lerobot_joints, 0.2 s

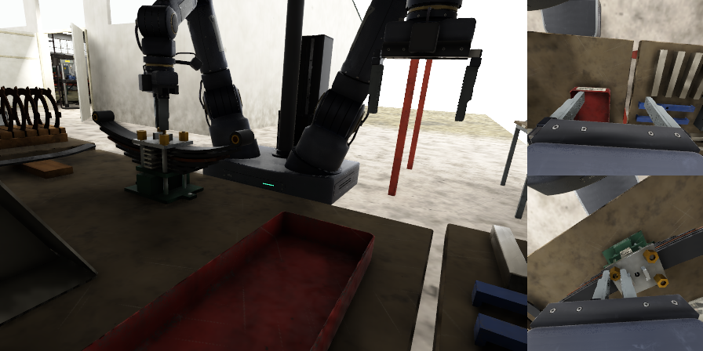R joints -38 18 -19 107 -14 63 50, 390 -121 154, 0 0 -100, 39 92 0, 18. L joints 11 4 -10 88 -18 81 -19, 376 423 234, 0 0 -100, 0 100 0, 110. Torso joints 443. Base. Camera 914 484 258, -82 -49 -28, -53 85 5
{"right_j1.pos": -38.4, "right_j2.pos": 18.2, "right_j3.pos": -19.1, "right_j4.pos": 107.4, "right_j5.pos": -14.4, "right_j6.pos": 63.3, "right_j7.pos": 50.4, "right_grip.pos": 17, "left_j1.pos": 11.1, "left_j2.pos": 4.3, "left_j3.pos": -10.1, "left_j4.pos": 88.3, "left_j5.pos": -18.1, "left_j6.pos": 80.6, "left_j7.pos": -19.2, "left_grip.pos": 100, "t1.pos": 443.0, "forward.pos": 0.0, "left.pos": 0.0, "turn_left.pos": 0.0}

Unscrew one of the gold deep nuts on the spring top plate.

{"right_j1.pos": -33.7, "right_j2.pos": 18.1, "right_j3.pos": -13.5, "right_j4.pos": 106.9, "right_j5.pos": -16.3, "right_j6.pos": 63.9, "right_j7.pos": 20.9, "right_grip.pos": 11, "left_j1.pos": 11.1, "left_j2.pos": 4.4, "left_j3.pos": -10.1, "left_j4.pos": 88.2, "left_j5.pos": -18.1, "left_j6.pos": 80.6, "left_j7.pos": -19.2, "left_grip.pos": 100, "t1.pos": 443.0, "forward.pos": 0.1, "left.pos": 0.0, "turn_left.pos": 0.0}
